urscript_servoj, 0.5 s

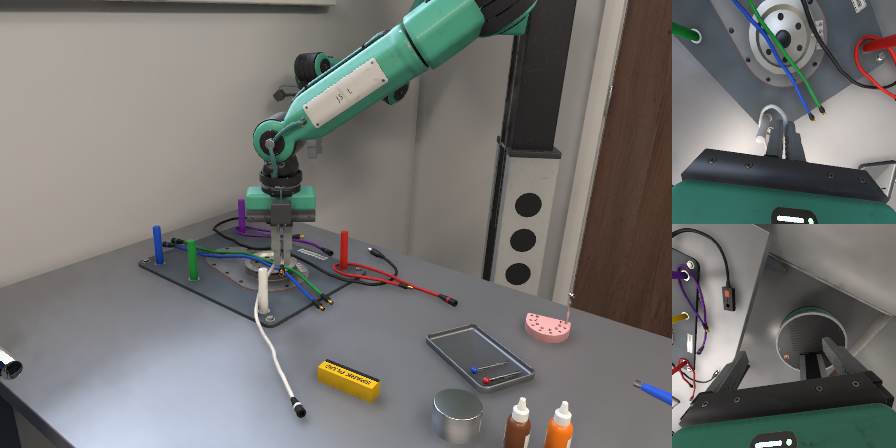R joints 23 7 -55 97 30 -99 59, 422 55 150, -6 14 -99, 0 -99 -14, 110. L joints 15 73 -51 84 75 -54 -72, 416 600 97, 0 -1 -100, -99 -16 0, 5. Torso joints 888. Camera 262 1478 500, 7 -93 -36, -100 -8 2
servoj([0.3979, 0.1196, -0.9685, 1.6969, 0.5287, -1.7249, 1.0369]) # right
rq_move(0) # right
servoj([0.2665, 1.2798, -0.8953, 1.4724, 1.3062, -0.9458, -1.2557]) # left
rq_move(243) # left
set_torso([0.888])

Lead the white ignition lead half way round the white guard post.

servoj([0.3987, 0.1194, -0.9682, 1.6958, 0.5292, -1.7245, 1.0360]) # right
servoj([0.2377, 1.2026, -0.8789, 1.1834, 1.4259, -0.8744, -1.4593]) # left
rq_move(255) # left
